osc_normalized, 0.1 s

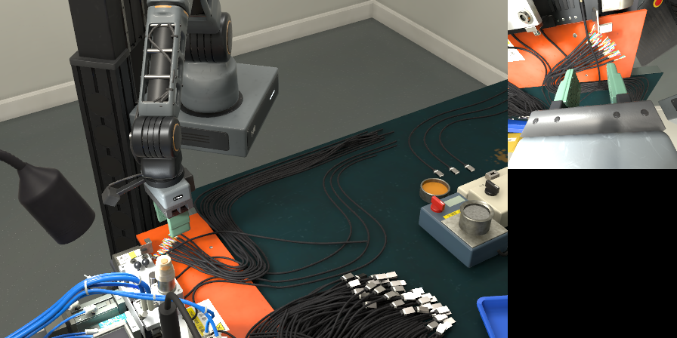R 150 -465 867, 4 3 -100, -74 68 -1, 42. Camera 602 -1381 1723, -24 77 -59, 96 28 -3

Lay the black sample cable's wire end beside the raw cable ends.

[0.017, 0.017, 0.050, 0.000, 0.000, 0.000, 0.10]
